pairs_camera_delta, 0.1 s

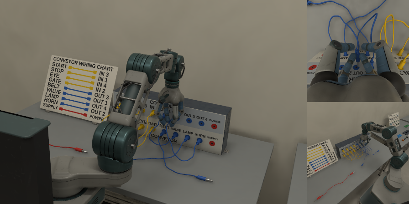R 70 80 1566, -5 92 38, -35 -37 86, 26, tips 0 -26 158, 27 0 158, 0 19 160, -19 0 160. Base. Camera 1625, 5 -92 -38

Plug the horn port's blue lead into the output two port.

position x=+5 y=+4 z=+1 rotation rx=+0.0 ry=+0.7 rz=+0.3 grip=-15 thumb thumb_x=+0 thumb_y=-1 thumb_z=+0 index index_x=+0 index_y=+0 index_z=+0 middle middle_x=+0 middle_y=-14 middle_z=-7 ring ring_x=+14 ring_y=+0 ring_z=-7 | base forward=+0 left=+0 turn_left=+0.0
